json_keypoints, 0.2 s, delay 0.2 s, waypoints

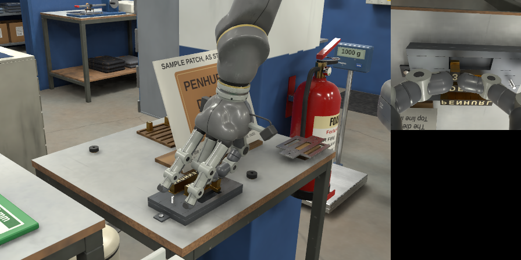R 466 -10 54, 14 -6 -99, 58 81 3, 5, tips 0 -16 158, 30 110 168, 0 12 161, -30 117 163. Base. Camera 418 760 446, 11 -93 -35, -99 -12 1
{"arm": {"points": [450.2, -2.8, 173.1, 459.4, -19.7, 54.0, 473.6, 0.2, 54.8], "thumb": [0.0, -15.7, 158.0], "index": [30.3, 110.4, 167.9], "middle": [0.0, 12.1, 160.6], "ring": [-30.3, 117.4, 163.4]}, "base": [0.0, 0.0, 0.000]}

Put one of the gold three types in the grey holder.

{"arm": {"points": [448.1, -1.7, 167.1, 458.5, -16.1, 48.0, 470.1, 0.1, 48.7], "thumb": [0.0, -14.2, 157.0], "index": [30.3, 110.3, 168.0], "middle": [0.0, 8.1, 158.6], "ring": [-30.3, 117.8, 163.2]}, "base": [0.5, 0.0, -0.001]}
